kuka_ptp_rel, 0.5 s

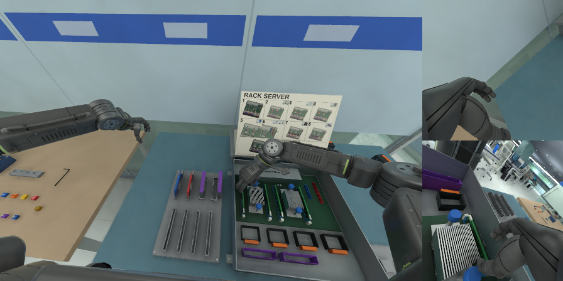R joints 72 44 -97 94 114 -63 -85, 422 -123 74, 0 0 -100, -54 84 0, 45, tips 18 18 104, 20 76 105, 6 76 105, -8 34 55, -18 33 50. L joints 110 69 -120 108 65 -49 50, 545 332 216, 1 0 -100, -100 -1 -1, 58, tips 13 -4 105, 20 -75 105, 6 -74 105, -8 -34 56, -18 -33 50. Torso joints 772. Base. Camera 132 9 637, 69 5 -72, 8 -100 0

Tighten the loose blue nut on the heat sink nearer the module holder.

R: PTP_REL {A1 -0.23, A2 1.74, A3 0.10, A4 1.49, A5 -0.40, A6 -0.02, A7 -0.22}
R: GRIP(67.5)
R: SET_thumb({thumb_x 0.0, thumb_y -9.8, thumb_z -0.3})
L: PTP_REL {A1 0.16, A2 0.50, A3 -0.01, A4 0.43, A5 -0.12, A6 -0.06, A7 -0.06}
L: GRIP(57.9)
SET_base({forward 0.4, left 0.0, turn_left 0.00})
